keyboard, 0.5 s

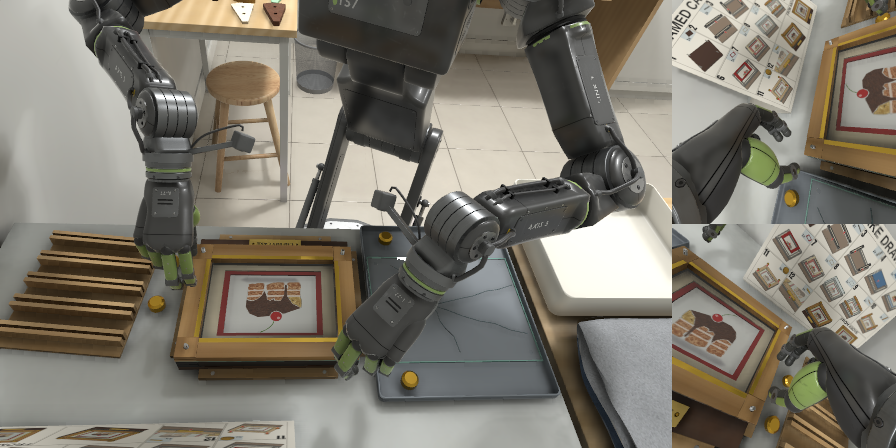R -173 574 411, 1 100 0, 4 0 -100, 40, tips 15 20 124, 24 75 125, 7 74 125, -10 40 66, -21 39 59. L 89 571 280, 1 100 0, 75 -1 66, 40, tips 15 -19 124, 24 -74 126, 7 -75 125, -10 -40 66, -21 -39 60. Base. Camera 1452, 7 75 66, 100 -9 0

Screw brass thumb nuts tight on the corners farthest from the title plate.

R> a45 f23 s25 x1 index 0 -1 0 middle 0 -2 0 ring 0 0 1 L> d65 f22 s9 e22 x2 index 0 1 0 middle 0 2 0
